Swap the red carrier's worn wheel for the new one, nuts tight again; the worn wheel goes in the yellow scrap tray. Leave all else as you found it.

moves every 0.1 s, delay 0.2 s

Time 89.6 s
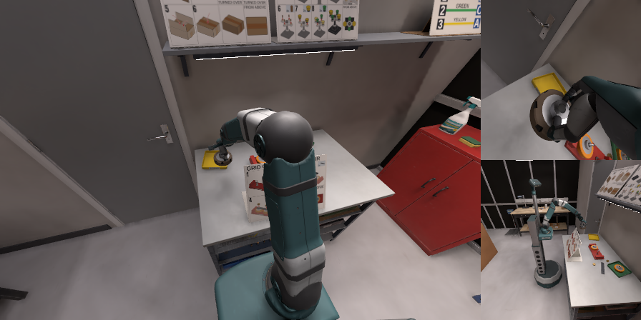C544 R478642403502600494463506593018t517524607i517569608m506545563e519545309

R484529542
R484529542
R484529542
R484530542
R485532539
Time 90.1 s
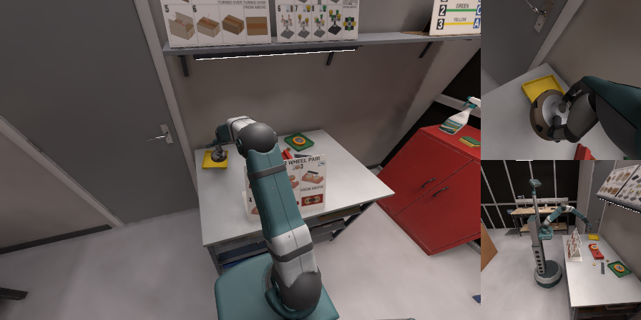C544 R469658426502600494463506593018t517524607i517569608m506545563e510564331

R487534534
R491533524
R495529513
R498516505
hold
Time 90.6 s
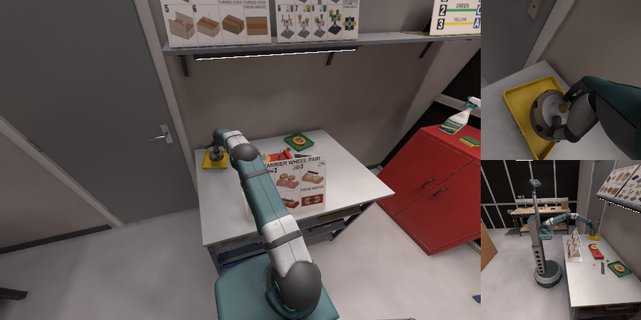C544 R462677445502600494463506593018t517524607i517569608m506545563e505592345

R500498501
hold
hold
hold
hold
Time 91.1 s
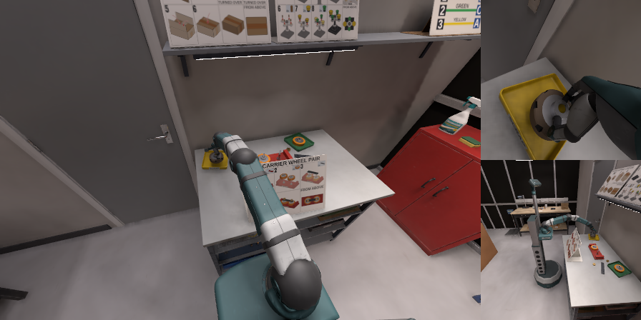C544 R461682447502600495463505593018t517524607i517569608m506545563e504597346

R500498499
hold
R499498499
hold
hold
hold
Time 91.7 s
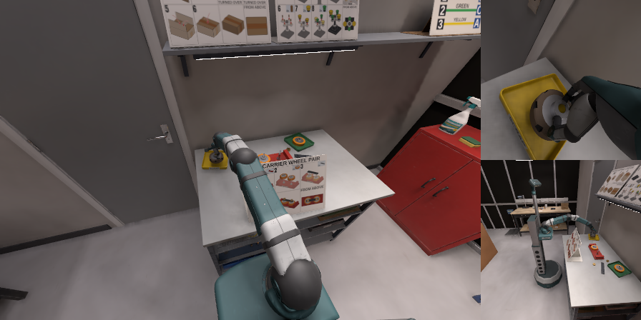C544 R461681446502600495463505593018t517524607i517569608m506545563e504597346

R501509500
R500518500
R500520500
R500515500
R500511499
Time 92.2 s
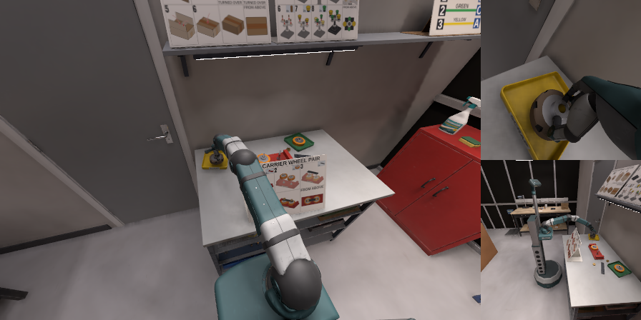C544 R461686446502600495463505593018t517524607i517569608m506545563e504599347

R500506500
R500503500
hold
hold
R500500499t500509498i503488494
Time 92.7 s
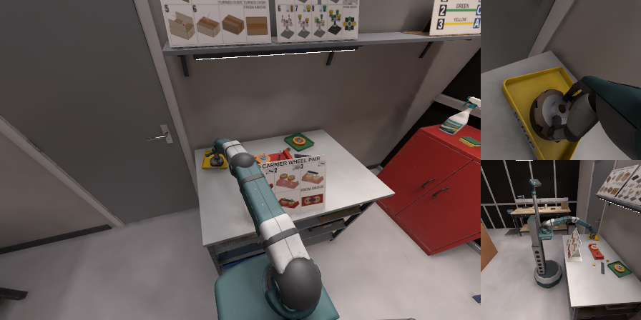C544 R461691446502600495463505593018t517524607i517569608m506545563e504603348

Rt500503499i501495498
Rt500499500i500501500
Rt500497500i499503500
Rt499495500i499505500
hold
Rt500498500m500500502
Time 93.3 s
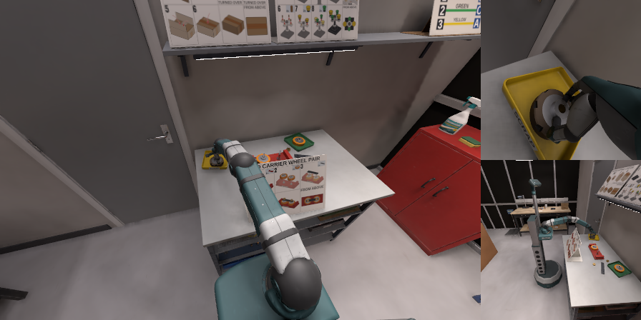C544 R461691446502600495463505593021t517521607i517571608m506545563e504603348

Rm500499503
Ri500501500
hold
hold
hold
hold
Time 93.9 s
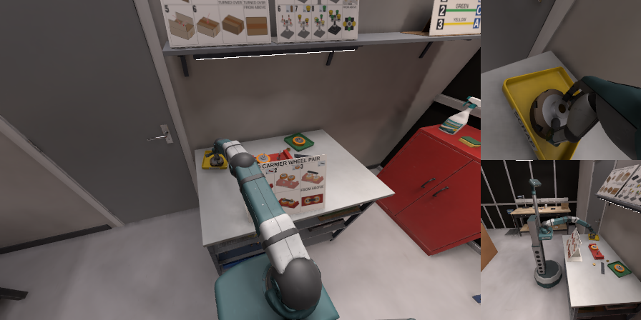C544 R461691446502600495463505593025t517519607i517574608m506544566e504603348

R500501501
Ri500501500
hold
Ri499502500
hold
R500497500i499502501
R501483499
R502467498i500500501m500500503
R506456492i500499500m500500505
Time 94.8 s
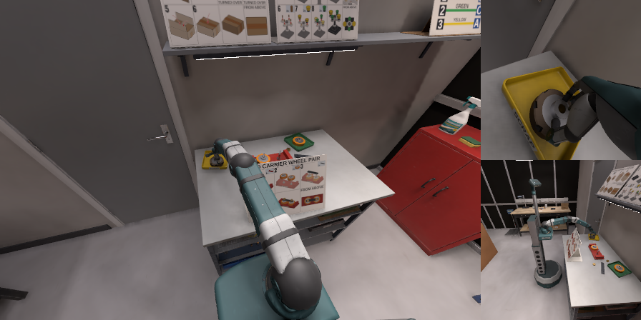C544 R461691447502600495463505593026t517519607i516575607m506544566e504603348

R512453486499501500500t500501499m500500506
R518454479498502499500m500500505
R523458474497502499500
R526462470497502499500
R528466467497502499500m500500501
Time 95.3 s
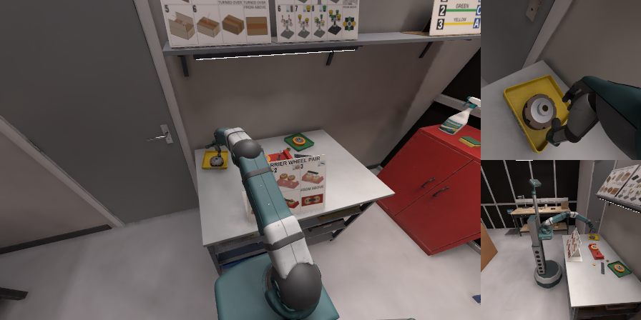C544 R464672442502600495464505593025t517519607i516575608m506543572e507582341

R528469465496502499500
R528470464496503499500
R528472463497503499500
R528473461497502499500
R528473461497502499500
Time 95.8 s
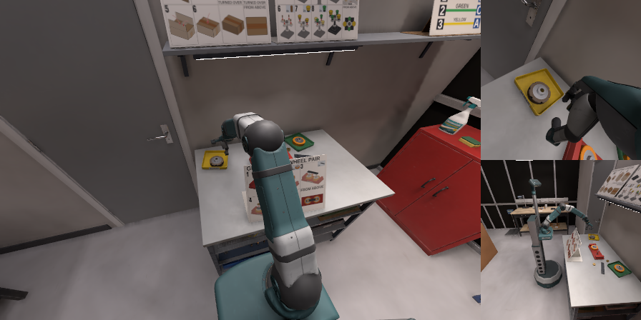C544 R480651423503599490469510595025t517520606i516575608m506543574e516557326

R528473461496503499500
R528474460496503499500
R528475460497503499500
R528475460497504499500
R528475460497504499500
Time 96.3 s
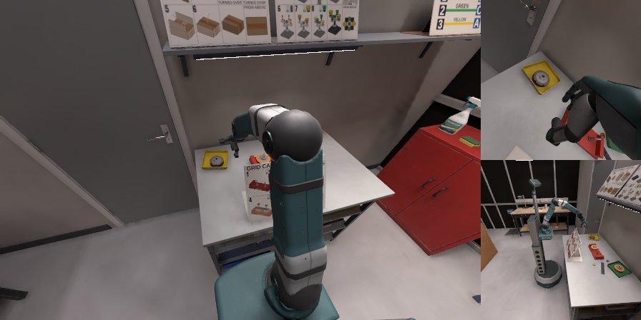C544 R493638403503599487474514595025t517520606i516575608m506543574e525542305

R527476460497504499500
R526477461497504499500
R523480467497504499500
R519484475498503499500
R511491486
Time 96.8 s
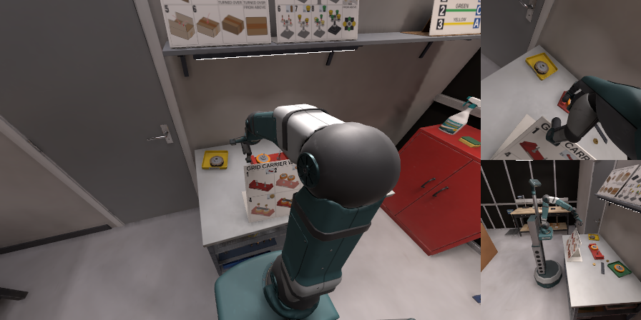C544 R509623379503598483481518597025t517520606i516575608m506543574e532534280

hold
hold
R501500501499501500500
hold
hold
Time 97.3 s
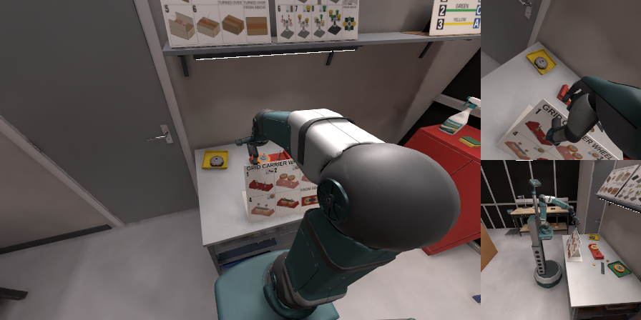C544 R513619372503598481484519597025t517520606i516575608m506543574e534533272

hold
B500500497
B499500490
B498500483
B497500476
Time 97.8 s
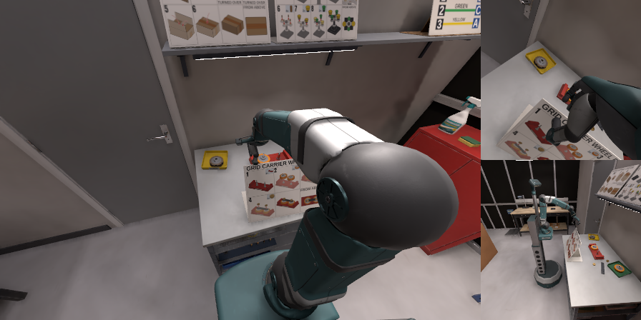C544 R514619372503598480485520597025t517520606i516575608m506543574e534533272

R501500500 B496500469
B495500462
B495500457
B494500451
B493500445
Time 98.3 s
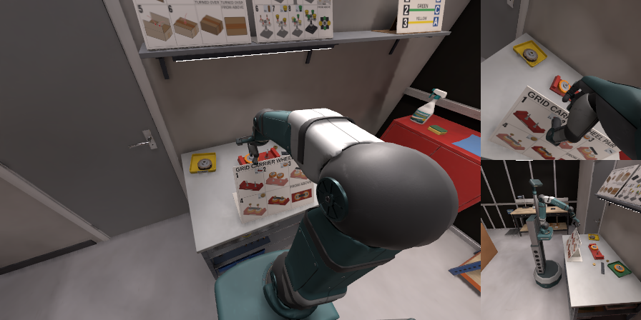C544 R514619372503598480485520597025t517520606i516575608m506543574e534533272

B493500440
R501500500 B492500435
B492501431
B491501427
B491501425
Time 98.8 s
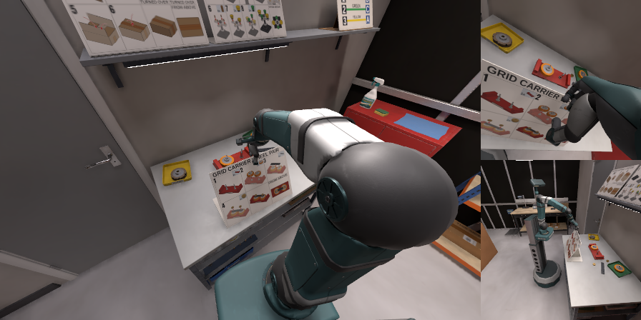C544 R514619372503598480485520597025t517520606i516575608m506543574e533533272

B490501422
B490501419
B490501417
B490501416
B490501415
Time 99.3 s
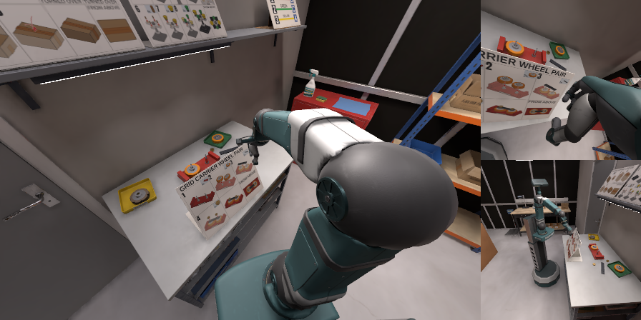C544 R514619372503598480485520597025t517520606i516575608m506543574e533533273

B490501416
R501500500 B490501417
B490501418
B490501419
B490501422
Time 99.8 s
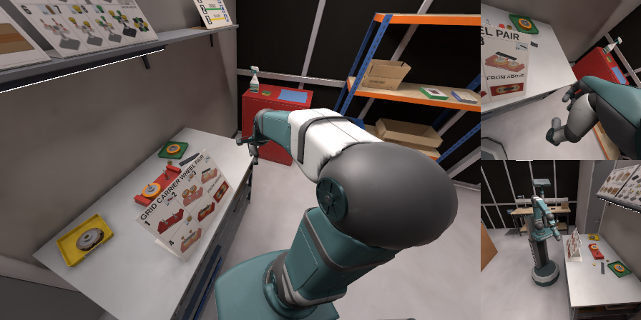C544 R514619372503598480485520597025t517520606i516575608m506543574e533533273

B491501426
B491501429
B492501433
B493501437
R500500500 B493501443
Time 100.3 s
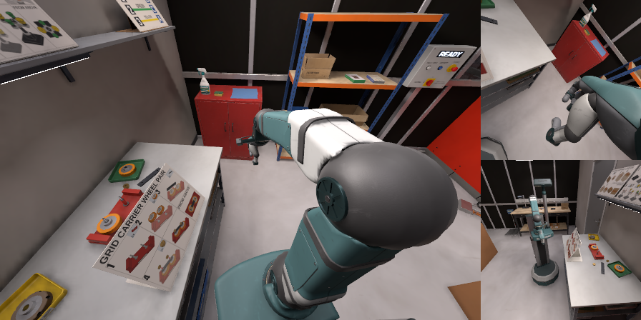C544 R514619372503598480485520597025t517520606i516575608m506543574e533533272

B493501448
B494500454
B495500459
B496500465
R499500500 B497500471
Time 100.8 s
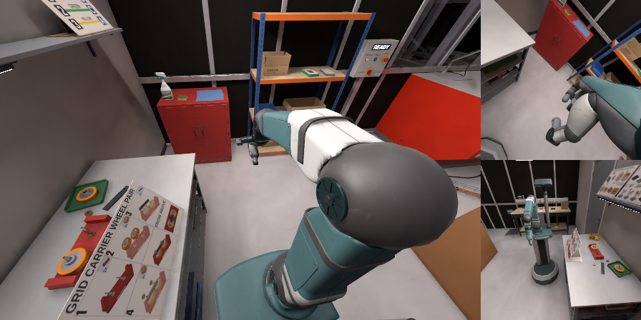C544 R514619372503598480485520597025t517520606i516575608m506543574e534533273

B498500478
B499500485
B499500492
B501500498
B508500500
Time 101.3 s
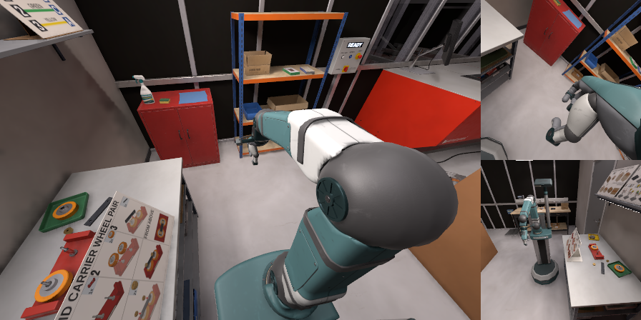C544 R514619372503598480485520597025t517520606i516575608m506543574e534533272

B517500501
B525500500
B533500499
B540500499
R499500501 B547500499
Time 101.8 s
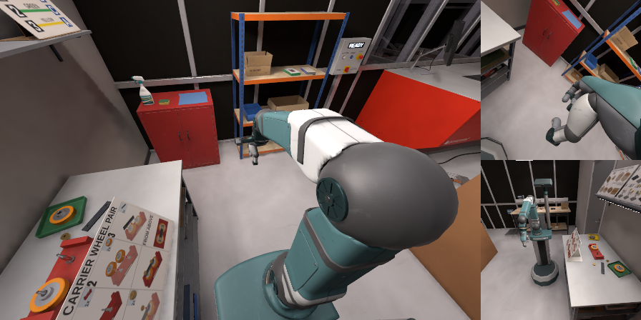C544 R514619372503598481485520597025t517520606i516575608m506543574e534533271

B554500499
B559500500
B563500500
B566500500
B569500500
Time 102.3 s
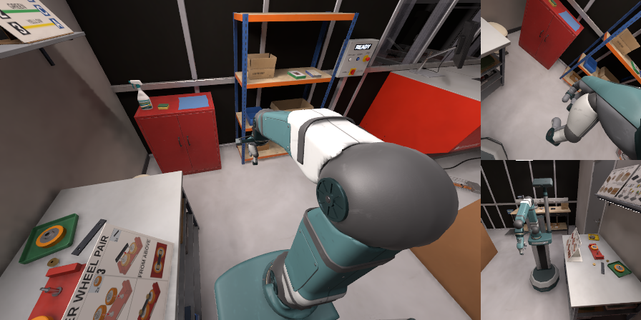C544 R514619372503598480485520597025t517520606i516575608m506543574e535533269

B570500500
B570500500
B569500500
B566500500
B563500500
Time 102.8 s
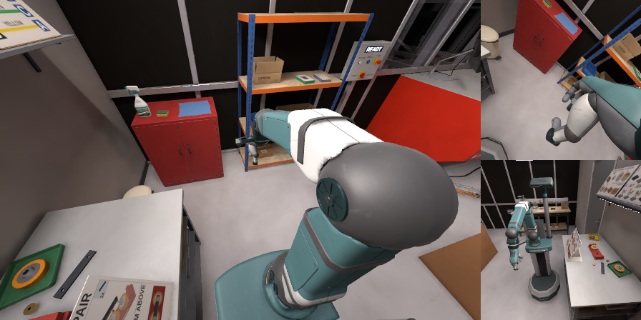C544 R514619372503598480485520597025t517520606i516575608m506543574e535533269

B559500500
B554500500
B548500500
B541500500
B534500500
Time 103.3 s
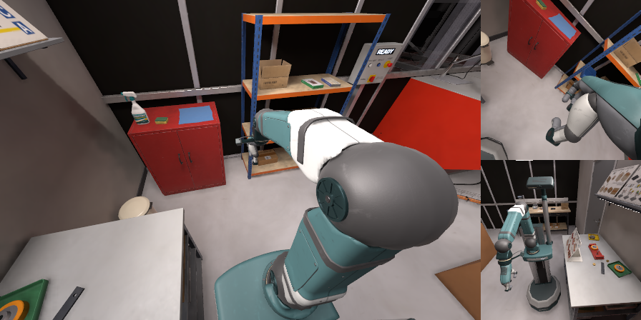C544 R514619372503598480485520597025t517520606i516575608m506543574e535533269

B526500500
B518500500
B509500501
B502500503
B500500508
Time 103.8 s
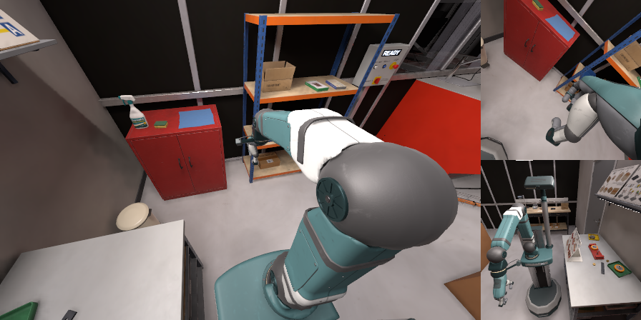C544 R514619372503598480485520597025t517520606i516575608m506543574e534533271

B501500515
B502500522
B503500528
B504500535
R500500500500499500500 B505501541
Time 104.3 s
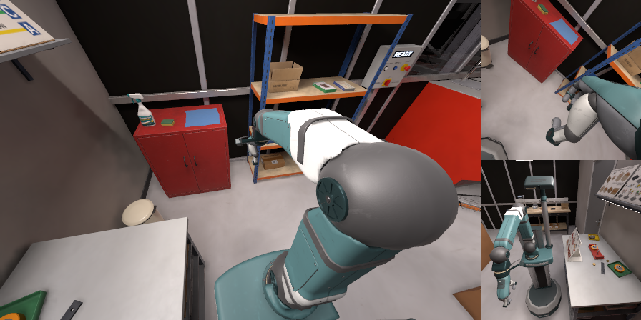C544 R514619372503598480485520597025t517520606i516575608m506543574e534533272

R499500500 B506501548
B507501552
B507501558
B507501562
R500500500 B508501567
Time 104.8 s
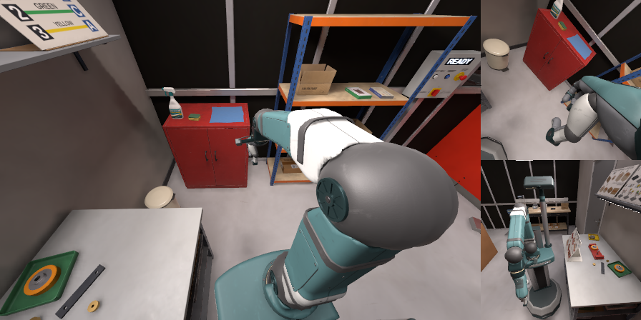C544 R513619372503598480484520597025t517520606i516575608m506543574e534533272

B509501571
B509501575
B509501577
B510501580
B510501581
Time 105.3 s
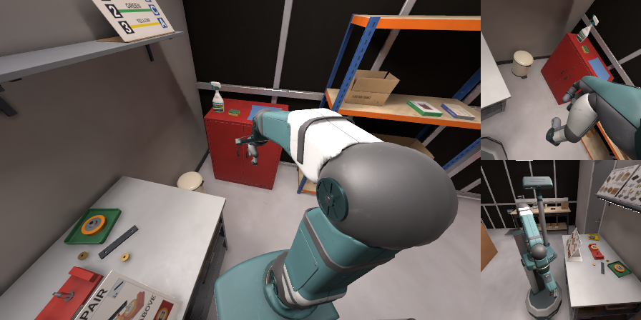C544 R513619372503598480484520597025t517520606i516575608m506543574e535533272

B510501583
B510501584
B510501584
R499500500 B510501583
B510501582
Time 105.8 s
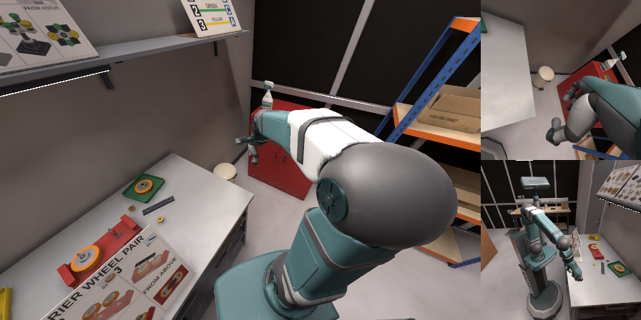C544 R513619372503598480484520597025t517520606i516575608m506543574e535533272

B509501580
B509501578
B509501575
R500500500 B508501571
B508501567
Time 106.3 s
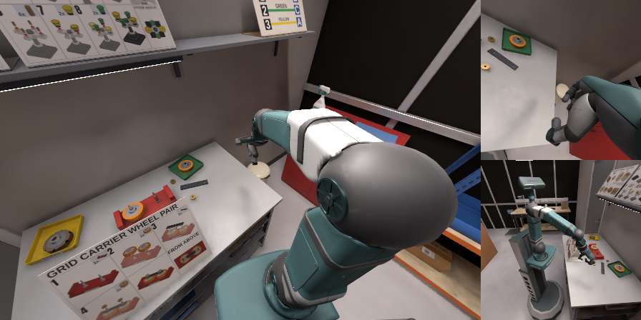C544 R513619372503598480484520597025t517520606i516575608m506543574e535533272

B508501564
R500500500 B507501559
B506501553
B505501547
B504501541
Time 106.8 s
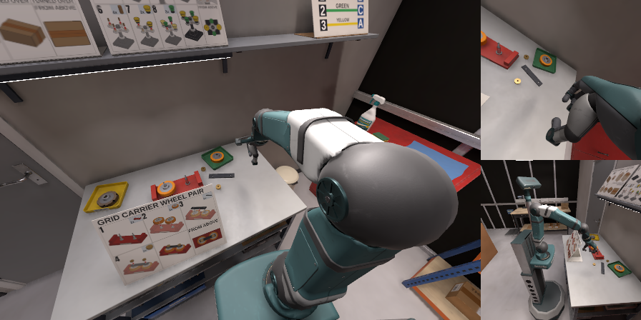C544 R513619372503598480484520597025t517520606i516575608m506543574e534533272

B504501535
R501500500 B504501529
B503501522
B501501515
B500501508
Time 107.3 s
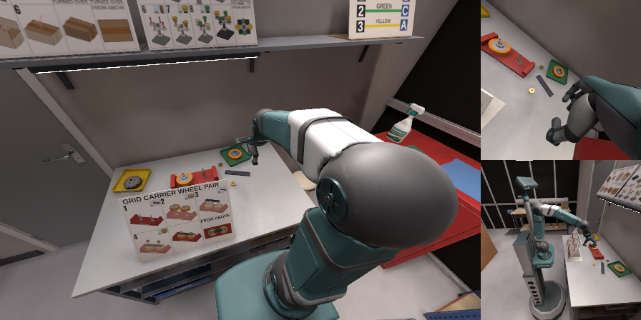C544 R514619372503598480484520597025t517520606i516575608m506543574e534533272

hold
hold
hold
R498509514501500500500t499496501i499503499 B500500500
R495519529502500500500
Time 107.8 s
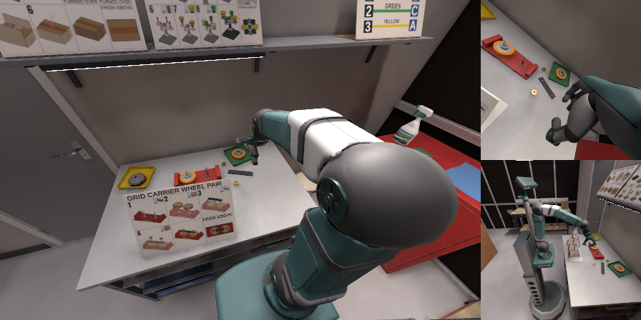C544 R514619372503598480484520597025t517520606i516575608m506543574e534533272

R493526540503500500500i500503500
R493528544504500501500
R493529545504500501500
R493530545504500501500
R492530546504500501500
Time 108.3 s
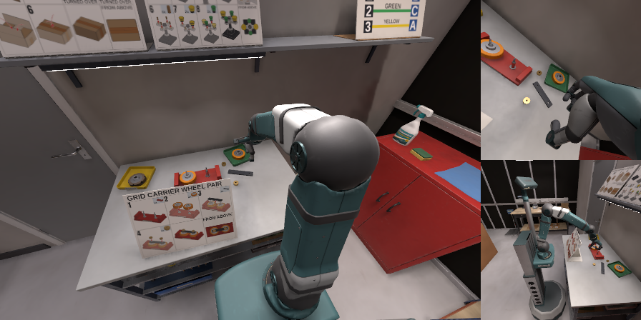C544 R510631390503599484484516597030t516516607i516578608m506543574e531536289

R492529545505500501500
R493529545505500501500
R493530546505500501500
R492530546504500501500
R492530545504500501500
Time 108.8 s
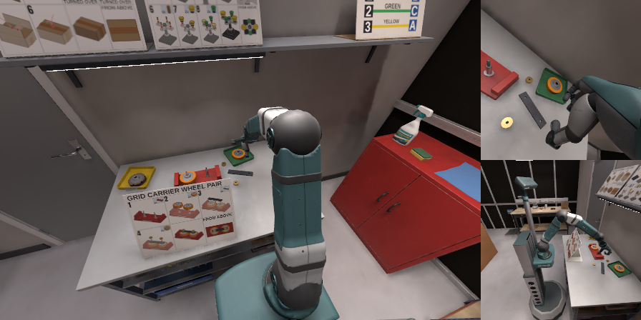C544 R506647415502600490484510598030t516516607i516578608m506543574e527546314

R493530545505500501500
R493529546505500501500
R493529546505500501500
R492530546505500501500
R492529545505500501500
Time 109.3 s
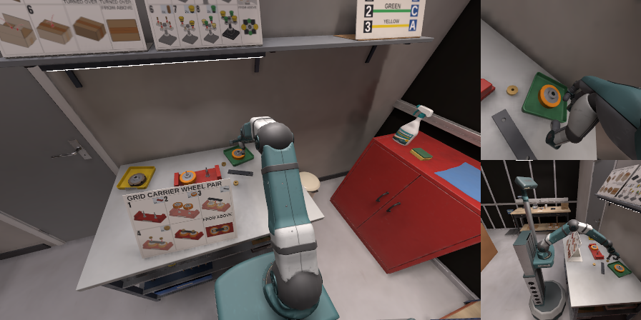C544 R502663440500600496484504599030t516516607i516578608m506543574e523565335

R493528543504500500500
R494524537504500500500
R495519530504500501500
R497510517
hold
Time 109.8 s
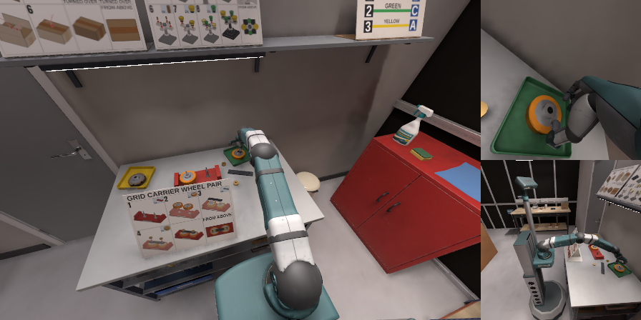C544 R498678462500600502483498599030t516516607i516578608m506543574e521594350

hold
hold
R501509501
R501519501
R500523501
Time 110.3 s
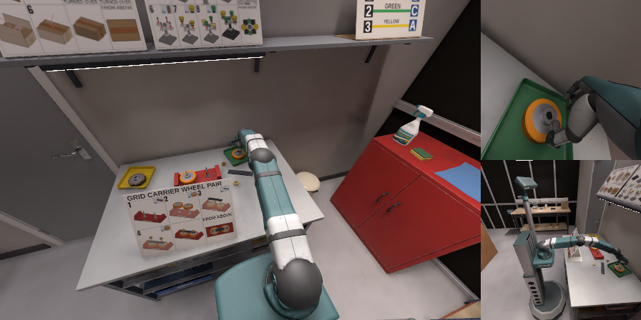C544 R497680465499600504484496599030t516516607i516578608m506543574e520601352

R500522501
R500518500
R500513500
R500507500
hold
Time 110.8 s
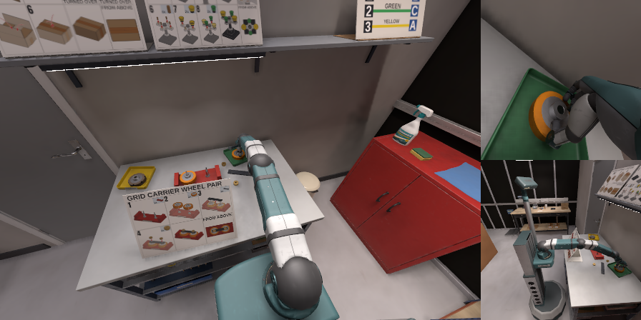C544 R498691465499600504484496599030t516516607i516578608m506543574e520609353

hold
Rt501505500i500495500
hold
Ri501495500
Rt501504500i501495500
Ri501495500
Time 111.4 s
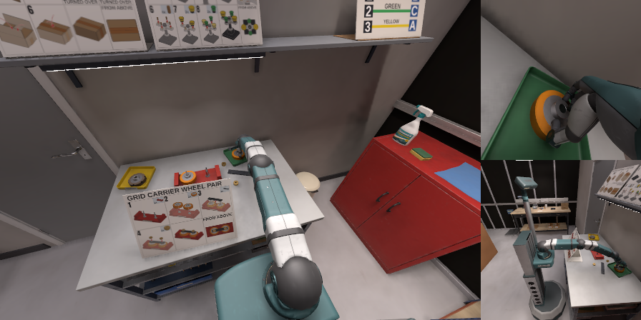C544 R498692465499600504484496599026t516518607i516575608m506543574e520611354

Ri500495500
Rt501503500i500499500
hold
Rt500500499i500499499
Rt500504498i501493497m500500499
Rt501510497i502488495m500500497
Rt501514496i503485494
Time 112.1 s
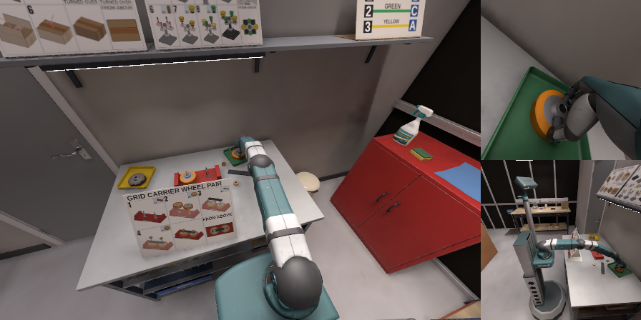C544 R498692465499600504484496599020t517522607i517570608m506543574e520611353

R500498500m500500497
R500495500t501514496m500500497
R500491500m500500497
R500485500m500500497
R500480500
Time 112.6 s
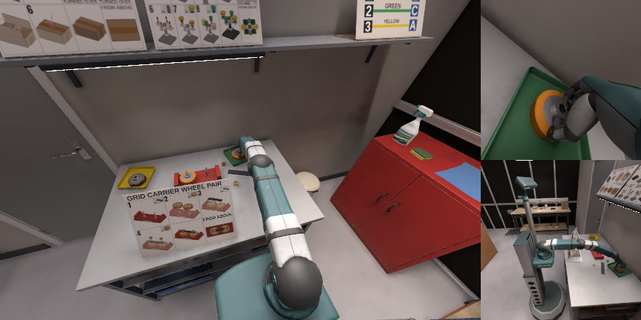C544 R498691465499600503484497599018t517523607i518568608m506543570e520610353

R500476500t501514494m500500497
R500481500
R501490500i502485493m500500497
hold
hold
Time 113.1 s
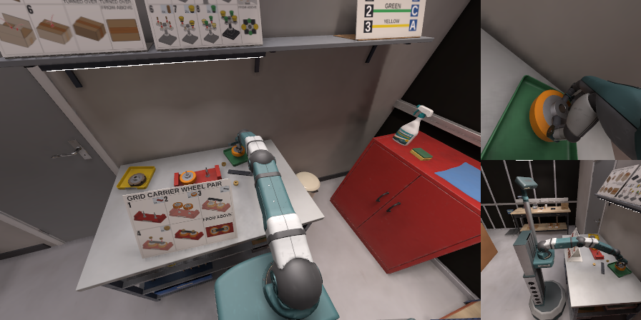C544 R498682465499600504484496599018t517523607i518568608m506544566e520604352

Rm500501498
R495493495500499500500
R487483487500498500500
R479477477500496500500
R471479469500495500500
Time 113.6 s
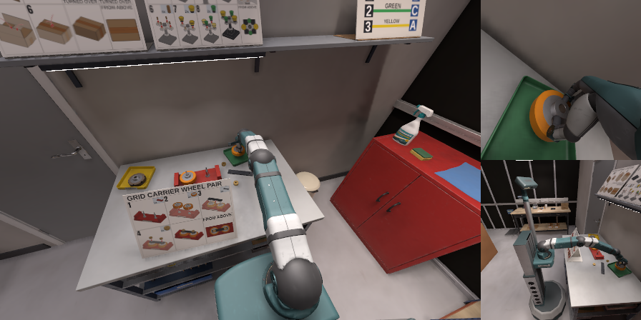C544 R498682465499600504483496599018t517523607i517568608m506544563e520602352

R466482464500494500500
R464484463499493500500
R465484463499493500500
R464484462499493500500
R463483462499493500500
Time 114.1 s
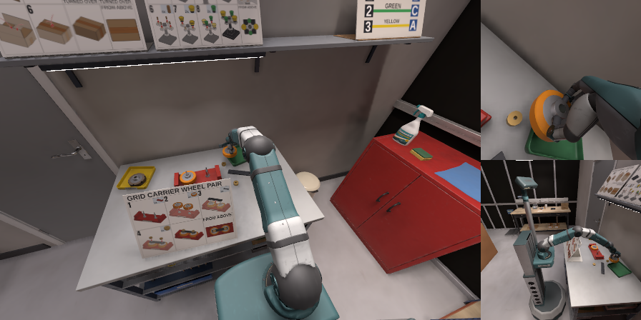C544 R482671448499600504473496596018t518523607i517568608m506544562e514580343

R463483462499493500500
R463485463500492500500
R463487462500492500500
R465493465499493500500
R469502469499494500500
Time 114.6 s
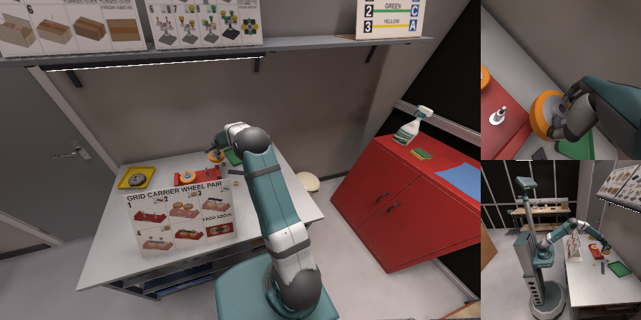C544 R463663428499600504460496592018t518523607i517568608m506544562e508566331

R478511478499495500500
R489517489
R496515497
hold
R500500499
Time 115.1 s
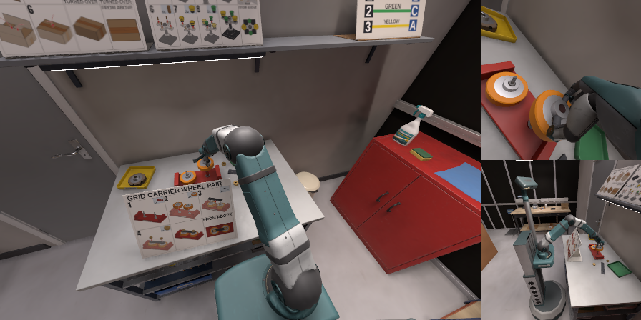C544 R450666415499600503451496587018t518523607i517568608m506544562e503563327

hold
hold
R500500500
R500502499
R500507499
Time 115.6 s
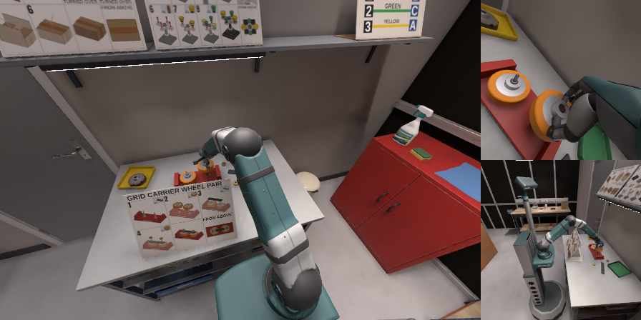C544 R450668414498600503451496587018t518523607i517568608m506544562e503564327

R500512500
R500514500
R500513500
R501510499
R500506500
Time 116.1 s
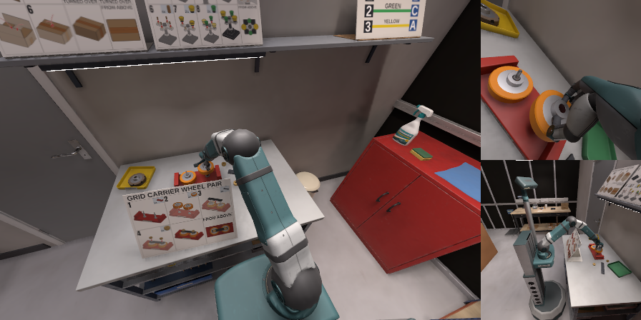C544 R450673414498600503451497587018t518523607i517568608m506544562e502567329

R500505500
R500504500
hold
hold
hold
